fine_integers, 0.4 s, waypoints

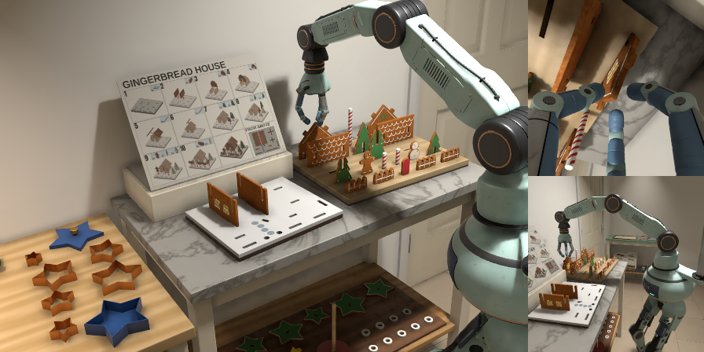R 497 -403 998, 0 0 -100, 74 -68 0, 28, tips 0 -22 147, 19 11 147, -19 11 147. Camera 101 1226 1628, 30 -85 -44, -95 -31 -5
49663,-40339,99774,28762,12615,-61,2798,0,-2219,14672,1879,1108,14669,-1886,1126,14651

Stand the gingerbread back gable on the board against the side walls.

49709,-40279,96711,28753,12620,-53,2238,0,-1719,14672,1479,808,14669,-1486,826,14651
